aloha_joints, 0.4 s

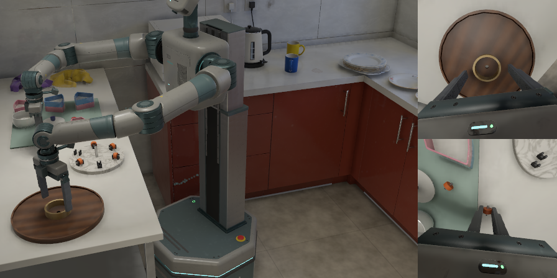R joints 81 43 -81 92 -98 92 -107, 658 -285 68, 0 -1 -100, 43 90 -1, 25. L joints 88 19 -94 49 -88 85 -135, 797 210 62, 0 0 -100, -26 97 0, 120. Torso joints 674. Base. Camera 1265 1701 1104, -53 -70 -48, -79 61 0
[1.536, 0.335, -1.644, 0.856, -1.541, 1.482, -2.359, 0.94, 1.406, 0.754, -1.418, 1.598, -1.702, 1.614, -1.862, 0.19, 0.674, 0.000, 0.000, 0.000]

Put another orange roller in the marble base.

[1.535, 0.335, -1.644, 0.857, -1.542, 1.481, -2.359, 0.94, 1.410, 0.644, -1.406, 1.781, -1.684, 1.665, -1.325, 0.12, 0.675, 0.000, 0.000, 0.000]
